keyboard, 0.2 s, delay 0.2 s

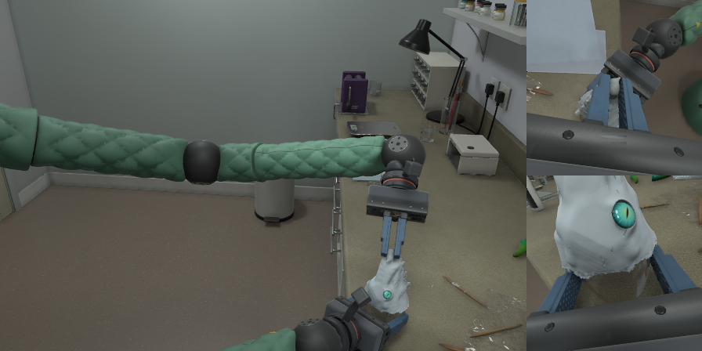R 235 613 680, 73 20 66, 67 0 -74, 75. L 235 476 683, -25 60 -76, -95 0 31, 12. Camera 650, 0 43 90, 100 0 0

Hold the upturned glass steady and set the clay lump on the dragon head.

R> x5 L> d1 x1
